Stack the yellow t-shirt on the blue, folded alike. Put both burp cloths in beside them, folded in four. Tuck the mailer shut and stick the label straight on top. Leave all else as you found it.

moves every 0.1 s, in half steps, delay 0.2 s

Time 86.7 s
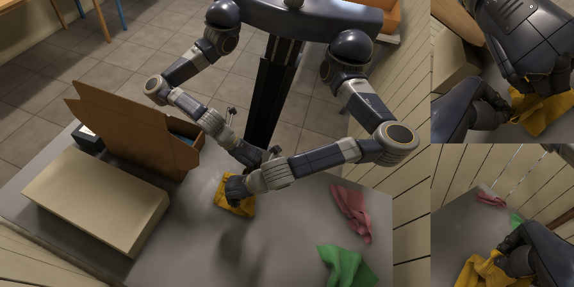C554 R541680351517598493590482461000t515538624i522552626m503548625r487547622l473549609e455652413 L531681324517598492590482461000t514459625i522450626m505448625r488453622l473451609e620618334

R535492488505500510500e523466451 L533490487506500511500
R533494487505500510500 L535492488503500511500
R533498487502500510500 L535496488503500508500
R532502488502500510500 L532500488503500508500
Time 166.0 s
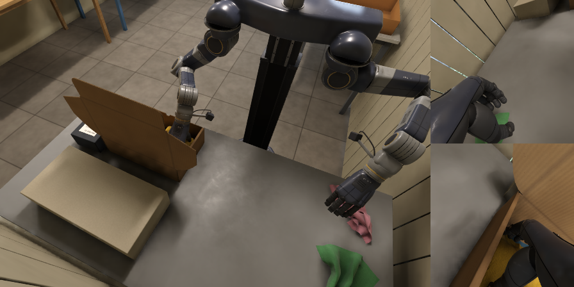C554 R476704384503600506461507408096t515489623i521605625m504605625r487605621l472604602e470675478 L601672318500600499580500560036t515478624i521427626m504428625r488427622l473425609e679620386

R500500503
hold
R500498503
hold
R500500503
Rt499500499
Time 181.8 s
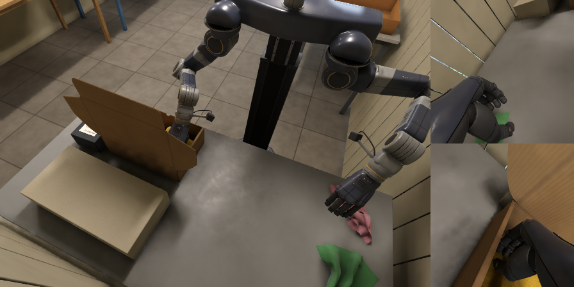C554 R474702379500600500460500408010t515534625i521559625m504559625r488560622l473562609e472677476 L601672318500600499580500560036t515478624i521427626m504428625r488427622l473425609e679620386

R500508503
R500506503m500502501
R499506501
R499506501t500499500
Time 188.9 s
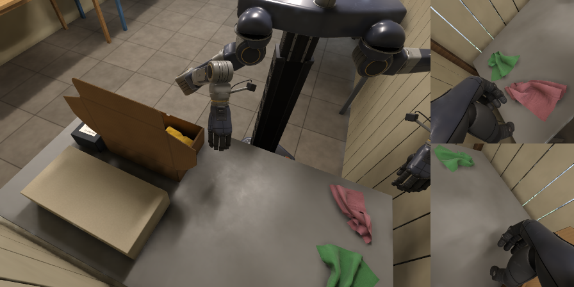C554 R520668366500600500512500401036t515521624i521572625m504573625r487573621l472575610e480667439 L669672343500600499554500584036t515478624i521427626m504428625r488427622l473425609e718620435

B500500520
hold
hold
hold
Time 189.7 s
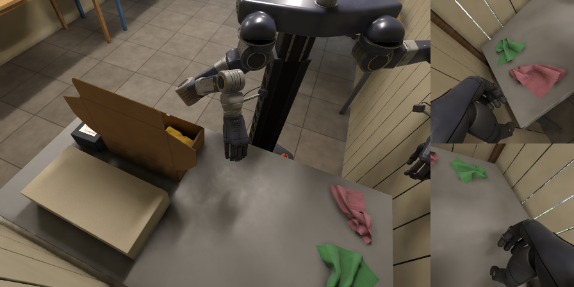C554 R527669361500600500519500402036t515521624i521572625m504573625r487573621l472575610e481667431 L676672349500600499548500588036t515478624i521427626m504428625r488427622l473425609e718620443

R583514497500506500500 L485510489500506500500
R583512494500506500500 L487510491500506500500
R583512497500506500500 L484508494500506500500
R582512498499506499500e532492405 L484508494500506500500
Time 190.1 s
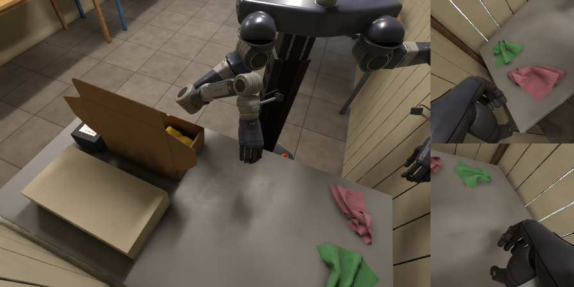C554 R546672360500600501515501401036t515521624i521572625m504573625r487573621l472575610e483667415 L672675347500600500552500586036t515478624i521427626m504428625r488427622l473425609e719622439

R581514500499506499500 L484508494500506500500
R581514497500506500500 L484508494500506500500
R583514497500504500500 L485508492500506500500
R583514497500504500500 L485510492500506500500
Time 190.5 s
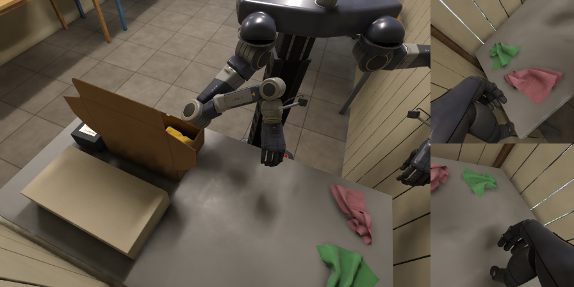C554 R564675359500600500510500401036t515521624i521572625m504573625r487573621l472575610e493666394 L669677345500600500556500583036t515478624i521427626m504428625r488427622l473425609e719623436

R582512498500506500500e576494434 L483508492
R582512498499506499500e576492442 L483508492499504501500
R582514498499504499500e577494453 L485508492499506501500
R581514497500504500500e580494462 L484508494500506500500
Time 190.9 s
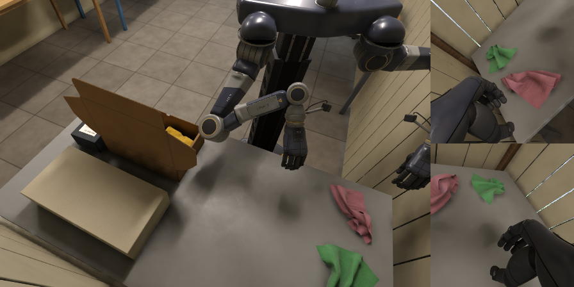C554 R583678358500600500506500400036t515521624i521572625m504573625r487573621l472575610e511664379 L666679343500600500559500581036t515478624i521427626m504428625r488427622l473425609e719625432

R581512497500506500500e579494469 L483508492500506500500
R575512497e572494476 L485508492500506500500
R545506500499502499500 L490504496
hold
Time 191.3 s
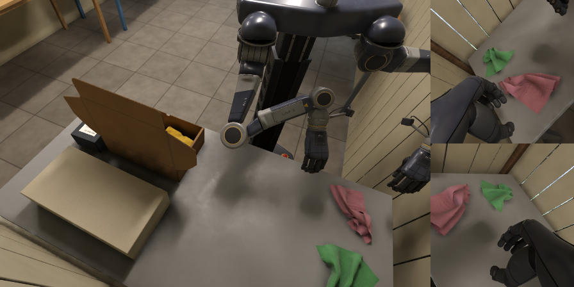C554 R600681357499600500503500400036t515521624i521572625m504573625r487573621l472575610e528663371 L663681340500600500562500578036t515478624i521427626m504428625r488427622l473425609e718626428

R497498503 L495496503499500499500
hold
hold
R499500501 L501500501
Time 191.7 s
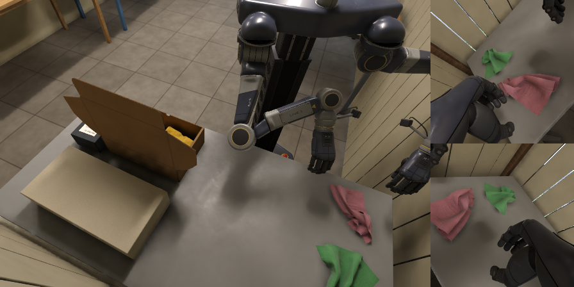C554 R600681357500600500502500400036t515521624i521572625m504573625r487573621l472575610e530663371 L662681341500600500563500578036t515478624i521427626m504428625r488427622l473425609e718626427

hold
hold
R496500502
hold
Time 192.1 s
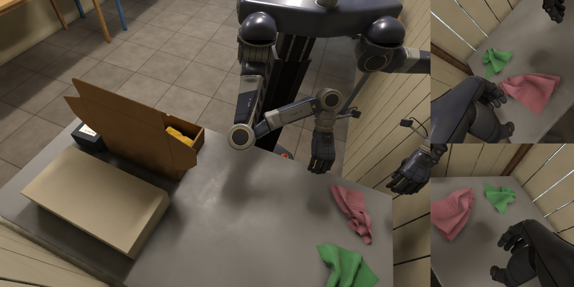C554 R600681357500600500502500400036t515521624i521572625m504573625r487573621l472575610e530663371 L663681341500600500562500578036t515478624i521427626m504428625r488427622l473425609e718626427

hold
hold
L484526499500486500500t500501500m500499500r500499500e498498487
L472554499500470500500
L466562499500466500500
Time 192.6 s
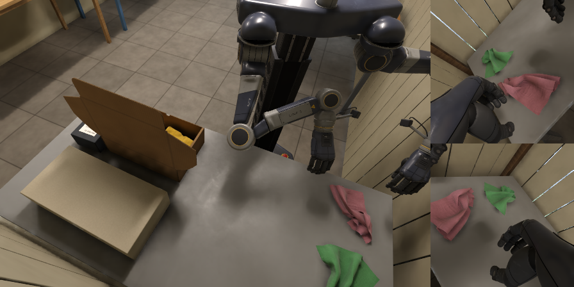C554 R600681357500600500502500400036t515521624i521572625m504573625r487573621l472575610e530663371 L662684340500600500559500581036t515478624i521427626m504428625r488427622l473425609e718626427

L466562499500466500500
L464562498500464500500
L470558497499466499500
L479542500499478499500
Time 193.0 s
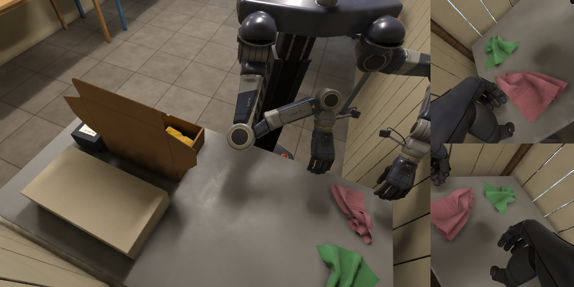C554 R600681357500600500502500400036t515521624i521572625m504573625r487573621l472575610e530663371 L655696340500600501539499592037t515479624i521427626m504427625r488426622l473425609e716634421

L489526501499490499500
L493520502500494500500
L493520502500496500500
L497518500
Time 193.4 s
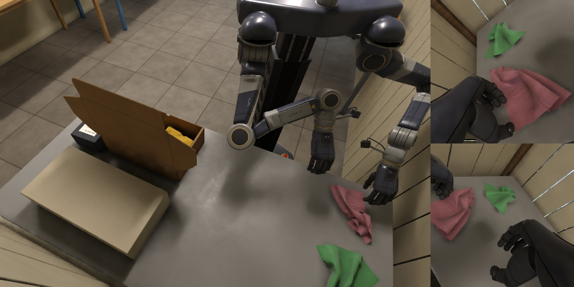C554 R600681357500600500502500400036t515521624i521572625m504573625r487573621l472575610e530663371 L652705339500600500525500597037t515479624i521427626m504427625r488426622l473425609e713644420

L499516501e497506497
L499516501e499504499
L499514501
L499508501
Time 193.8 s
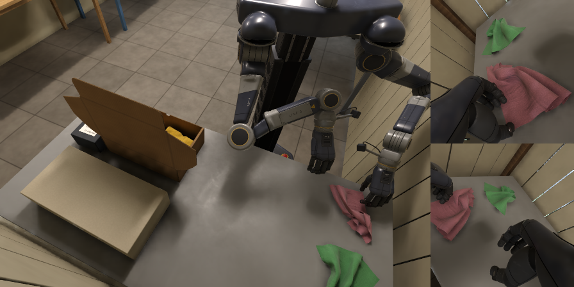C554 R600681357500600500502500400036t515521624i521572625m504573625r487573621l472575610e530663371 L651709339500600500524500597037t515479624i521427626m504427625r488426622l473425609e712646420

hold
hold
hold
L499500501
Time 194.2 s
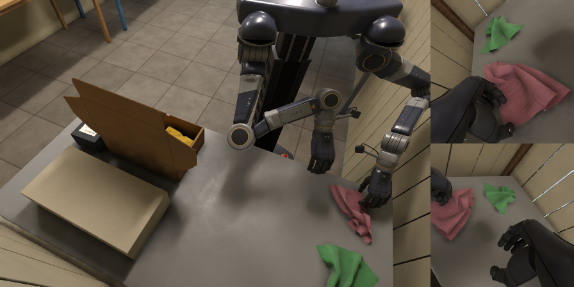C554 R600681357500600500502500400036t515521624i521572625m504573625r487573621l472575610e530663371 L651711339500600500524500597037t515479624i521427626m504427625r488426622l473425609e712647420

L499504501
L499506501
hold
hold
hold
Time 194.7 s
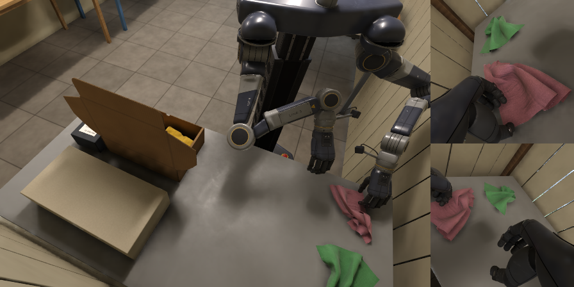C554 R600681357500600500502500400036t515521624i521572625m504573625r487573621l472575610e530663371 L651712339500600500524500597036t515479624i521428625m504427625r488426622l473425609e712648420

L497504503
Li501499500
L499506504i501498500
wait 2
Lt500497500i500503500m500504500r500505500l500504500
Lt500496500i500504500r500506500l500505500
L500504503m500504500r500506500l500505500
Lt500496500i500504500m500504500r500506500l500505500
